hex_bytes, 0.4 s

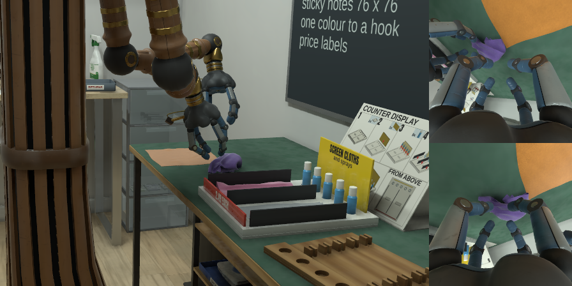R 17 474 1946, 36 91 18, 71 -40 59, 50, tips 0 -35 179, 35 0 179, 0 35 179, -34 0 179. L 47 398 2086, 19 92 -34, -58 39 72, 49, tips 0 35 179, 35 0 179, 0 -34 179, -34 0 179. Base. Camera 548, 1 23 97, 100 -4 0

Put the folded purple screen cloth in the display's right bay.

8847E085382D71483BBE28008008008008008008008008008008008007F88BD8DC8488AA9B9BF6800800800800800800800800800800800800800800800
